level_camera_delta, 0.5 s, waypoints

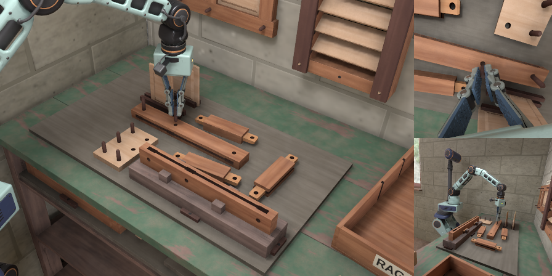R -76 779 1106, 0 100 0, -99 0 11, 9. Base. Camera 878, 1 62 78, 100 -2 0

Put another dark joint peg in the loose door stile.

R499515497499500501491 B500500500
